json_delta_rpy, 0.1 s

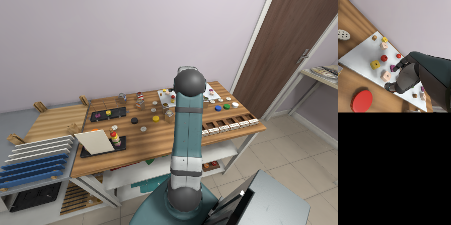R 523 -459 941, -7 -10 -99, 81 -59 1, 26, tips 15 18 124, 15 76 125, 6 43 74. Base. Head -42 44. Camera 1 117 1521, 54 -48 -69, -67 -74 0

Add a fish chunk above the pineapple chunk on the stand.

{"arm": {"position": {"x": -0.8, "y": -0.7, "z": -2.4}, "grip": 0.28}}
